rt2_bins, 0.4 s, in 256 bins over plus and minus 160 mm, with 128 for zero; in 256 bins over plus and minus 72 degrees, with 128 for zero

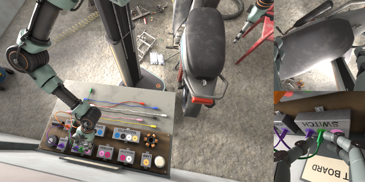R 202 -653 77, -7 -63 -77, 93 24 -29, 20, tips 0 -19 145, 12 15 145, -12 22 147. L 502 326 221, 0 0 -100, 0 -100 0, 126, tips 0 75 145, 12 -74 147, -12 -74 147. Base. Camera 501 -447 844, -32 24 -91, 76 64 -10

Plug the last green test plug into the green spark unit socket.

0 106 168 171 147 161 132 209 128 128 128 128 129 129 128 126 128 128 128 128 128 128 128 0 128 128 128 128 128 128 128 128 128 128 128 128
